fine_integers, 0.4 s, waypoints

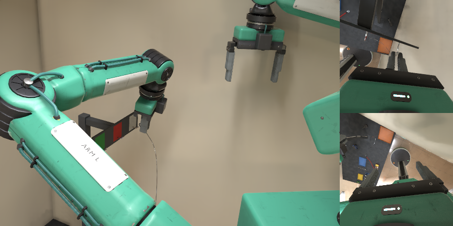R 501 28 1655, 0 0 -100, 0 -100 0, 110. L 615 279 1461, 30 7 -95, 88 -40 25, 9. Camera -308 372 1898, 91 -16 -39, -15 -99 7
50124,2803,165453,31409,-20,-11,11000,61512,27936,146097,25088,16504,4410,871

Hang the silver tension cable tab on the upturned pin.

50090,2844,165458,31420,-19,4,11000,51481,33681,146796,25097,16511,4410,0
